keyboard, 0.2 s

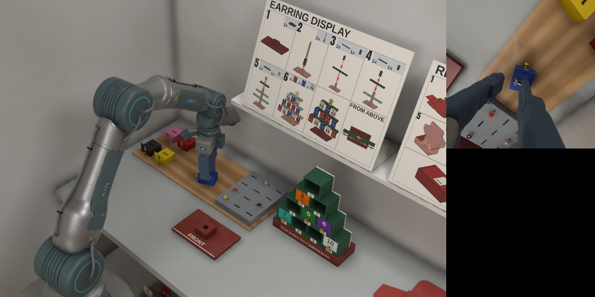R -42 1221 1439, -1 100 0, 30 0 95, 32. Base. Camera 1277, 0 62 78, 100 0 0

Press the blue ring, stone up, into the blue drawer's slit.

> d1 f6 w3
